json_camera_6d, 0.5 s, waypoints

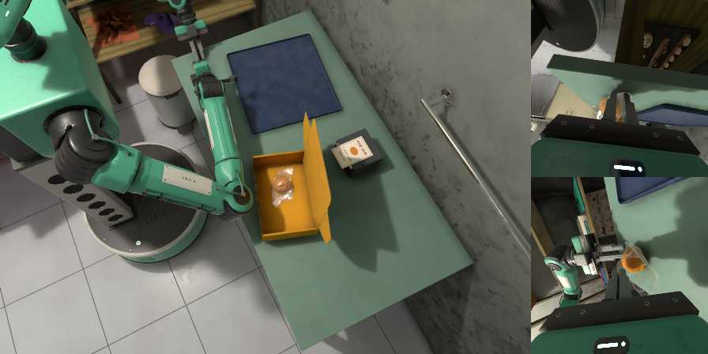R -239 -398 1352, -32 -61 73, 17 72 67, 2. L -250 -458 1429, 25 85 46, 93 -34 12, 11. Base. Camera 1187, 0 -36 -93
{"right": {"position": [-0.239, -0.398, 1.352], "rotation": [0.933, -0.336, 0.128, 0.166, 0.719, 0.675], "gripper": 0.002}, "left": {"position": [-0.250, -0.458, 1.429], "rotation": [-0.261, -0.396, 0.881, 0.933, -0.339, 0.124], "gripper": 0.011}, "base": [0.000, 0.000, 0.000]}

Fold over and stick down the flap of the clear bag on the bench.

{"right": {"position": [-0.233, -0.400, 1.336], "rotation": [0.933, -0.336, 0.126, 0.167, 0.718, 0.676], "gripper": 0.003}, "left": {"position": [-0.250, -0.458, 1.431], "rotation": [-0.265, -0.398, 0.878, 0.932, -0.339, 0.127], "gripper": 0.011}, "base": [0.000, 0.000, 0.000]}
